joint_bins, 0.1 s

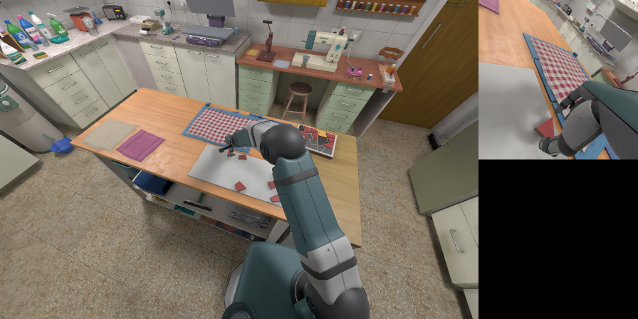R joints -40 54 84 4 5, 572 452 40, -1 5 -100, 81 59 2, 33, tips 15 13 124, 15 80 126, 7 43 74. Torso joints 709. Base. Head 19 53. Camera 10 198 772, 57 20 -80, 33 -94 0

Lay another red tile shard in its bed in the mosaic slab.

128 130 125 130 124 72 128 133 128 128 124 128 128 128 128 128 128 128 128 128 128
